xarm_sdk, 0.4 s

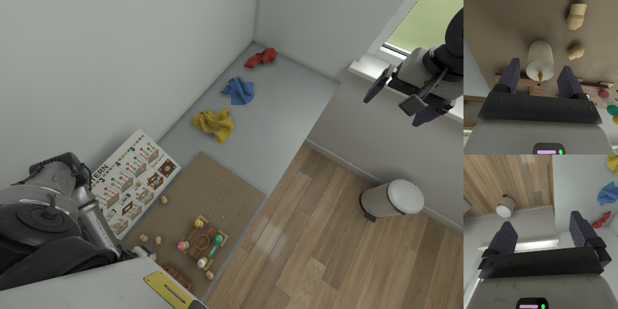R 611 -109 1448, 0 0 -100, 0 100 0, 94. L -66 273 915, 0 0 -100, 100 0 0, 68. Base. Camera 207 32 1790, 31 21 -92, 56 -83 0
right.set_servo_cartesian([611.3, -109.4, 1448.1, 180.0, 0.0, -180.0])
right.set_gripper_position(850)
left.set_servo_cartesian([-66.2, 272.7, 914.9, 180.0, 0.1, 89.9])
left.set_gripper_position(615)
base.move(0.0, 0.0, 0.0)

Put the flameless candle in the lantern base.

right.set_servo_cartesian([611.3, -109.5, 1448.1, 180.0, 0.0, -180.0])
left.set_servo_cartesian([-65.9, 271.4, 891.2, 180.0, 0.1, 89.9])
left.set_gripper_position(380)
base.move(-0.2, 0.0, 0.0)
